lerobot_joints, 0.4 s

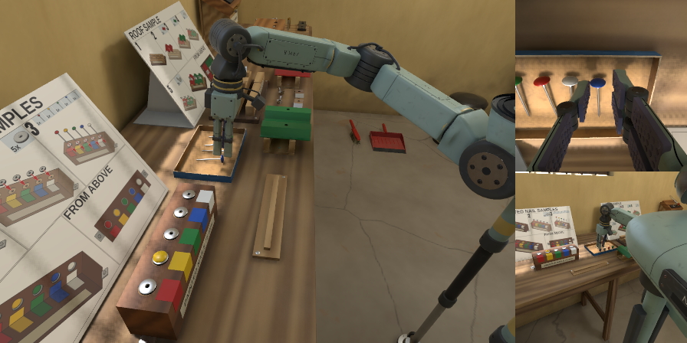R joints 39 99 -76 89 -83 99 -147, 784 70 57, 8 7 -99, -32 95 4, 24. Torso joints 576. Base. Camera 438 604 479, 34 -71 -62, -90 -44 1
{"j1.pos": 39.2, "j2.pos": 98.5, "j3.pos": -75.5, "j4.pos": 89.0, "j5.pos": -82.8, "j6.pos": 98.7, "j7.pos": -147.1, "grip.pos": 20, "t1.pos": 575.7, "forward.pos": 0.0, "left.pos": 0.0, "turn_left.pos": 0.0}

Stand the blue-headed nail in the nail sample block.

{"j1.pos": 39.7, "j2.pos": 98.4, "j3.pos": -76.2, "j4.pos": 90.7, "j5.pos": -84.6, "j6.pos": 97.7, "j7.pos": -148.5, "grip.pos": 20, "t1.pos": 575.9, "forward.pos": 0.3, "left.pos": -0.2, "turn_left.pos": 0.0}
